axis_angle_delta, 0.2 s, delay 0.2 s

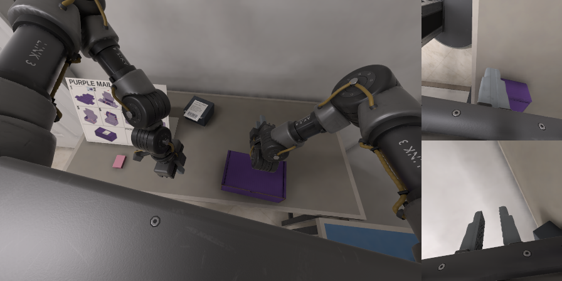R 588 -82 963, 96 10 -25, -27 26 -93, 24. L 302 168 972, 1 -20 -98, 100 4 0, 0. Base. Camera 116 14 1551, 49 12 -86, 24 -97 0

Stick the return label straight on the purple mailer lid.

right position: 0.0 0.3 0.1; rotation: -0.99 -0.09 -0.12 0.1
left position: 0.0 0.3 0.0; rotation: -0.98 -0.22 0.04 0.1
base: 0.0 0.0 9.3
